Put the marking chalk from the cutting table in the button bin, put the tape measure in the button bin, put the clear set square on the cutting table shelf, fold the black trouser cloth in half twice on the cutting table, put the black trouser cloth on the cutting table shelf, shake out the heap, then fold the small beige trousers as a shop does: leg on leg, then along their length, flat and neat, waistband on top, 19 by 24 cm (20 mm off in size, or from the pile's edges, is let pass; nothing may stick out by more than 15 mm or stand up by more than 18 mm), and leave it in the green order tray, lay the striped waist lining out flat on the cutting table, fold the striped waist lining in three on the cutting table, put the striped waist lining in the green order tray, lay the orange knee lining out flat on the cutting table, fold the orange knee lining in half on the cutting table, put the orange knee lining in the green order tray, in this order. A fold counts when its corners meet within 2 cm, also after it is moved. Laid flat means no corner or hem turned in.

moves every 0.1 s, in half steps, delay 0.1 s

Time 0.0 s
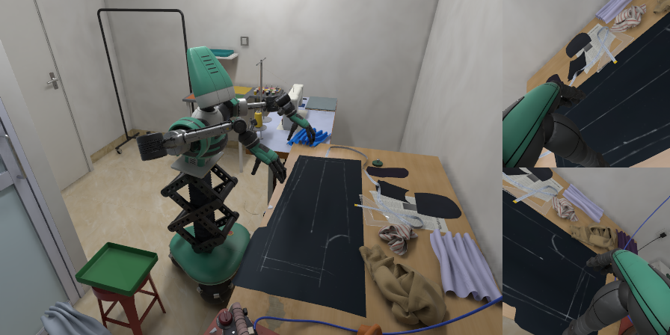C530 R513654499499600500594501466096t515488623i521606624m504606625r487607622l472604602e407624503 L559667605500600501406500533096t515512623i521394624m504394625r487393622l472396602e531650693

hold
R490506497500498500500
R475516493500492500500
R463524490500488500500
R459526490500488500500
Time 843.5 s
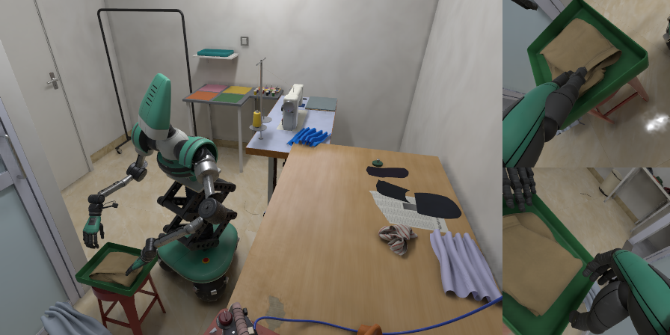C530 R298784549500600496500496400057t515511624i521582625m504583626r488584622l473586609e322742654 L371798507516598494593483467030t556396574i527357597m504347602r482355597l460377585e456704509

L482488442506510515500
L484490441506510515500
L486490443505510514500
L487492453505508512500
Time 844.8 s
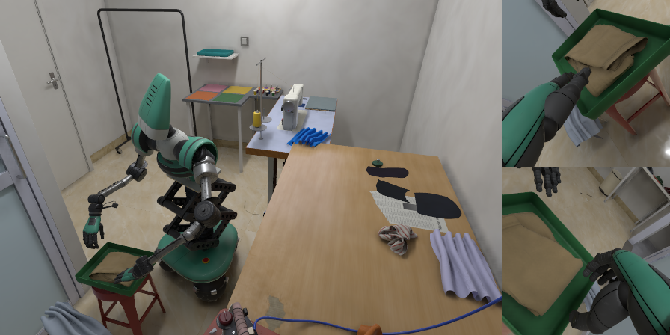C530 R298784549500600496500496400057t515511624i521582625m504583626r488584622l473586609e322742654 L364794489500600500590500456034t566405580i526362603m504350606r482356599l460377585e450709510

Lt457591540i496523516m500536516r504526518l510515514
Lt445572523i498518509m499525509r503526514l510515513
Lm500515503r502518508l506510508
Lt481520497m500507501r501511504
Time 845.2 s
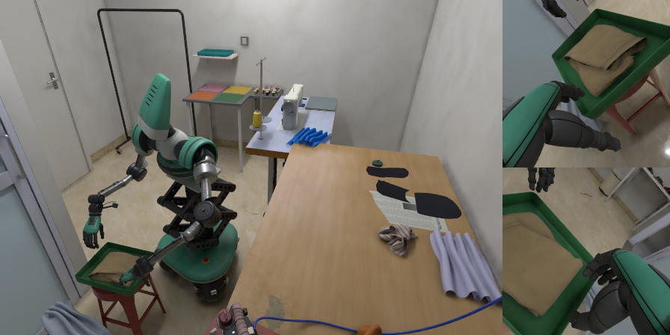C530 R298784549500600496500496400057t515511624i521582625m504583626r488584622l473586609e322742654 L364794489500600500590500456095t531500626i521391623m504388625r487386620l470392600e450709510

Lt489508498l501502501
R498490500500502500500t500505501i500495501m500495500r500495500l500496500 L498488500500496502500t493495500i500505501m500506500r500507500l501504503
R496474496496506500500 L496470498500490504500t495488501i500511501m500511500r500511500l501508505e517480494
R493452493494510501500t500505500i500495500m500494499r500495500l500496500 L493444495501482506500t498488501i500512501m500512500r500511500
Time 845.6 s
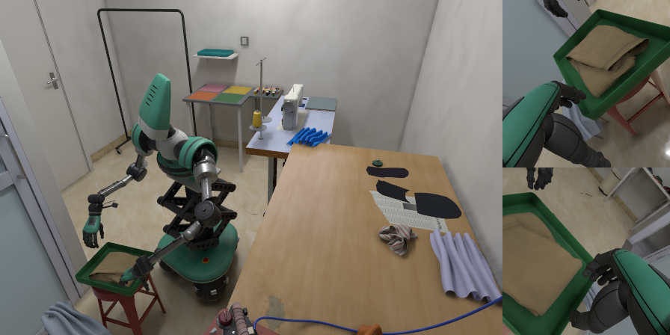C530 R298783549500600496499496400053t515513624i521580625m504581626r488581622l473583609e322742654 L364793489499600500590501457095t516507624i521398625m504396625r487397622l471397603e450708510

R491434491490512501500i500499500m500499500r500497500l500496500 L491422493503476508500t499488500i500512500m500512500r500511500l501506503
R487422489488514501500t500511498i500494499m500497499 L489408491503470510500t500490500i500511500m500512500r500511500l501507503
R487420489488516501500t499500500i500499500m500499500 L487406493503470512500t500490500i500511500m500512500r500511500l501509503
R487420489490516501500t500507499i500495499m500497499 L487406493503470512500t500495500i500505500m500506500r500510500l500511502
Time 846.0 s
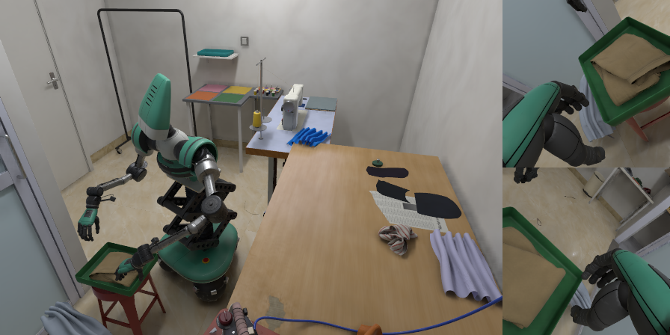C530 R296769546498599489489489401040t515521624i521575625m504577625r488577622l473579609e321742654 L362776487493600501597507475065t515493625i521413625m504412625r487411622l472407608e458701509

R487420489490516501500t500496501i500502500m500500501 L489406493503470512500t500496500i500505500m500505500r500505500l500506501e536458500
R487418487488514501500 L489406493501468512500t500499500i500501500m500501500r500503500l500504500e534456502
R488418483488514501500 L494410497501468512500t500490499i500506499m500503499
R486416481488516503500 L498410496499468512500t500499500i500501500m500502500
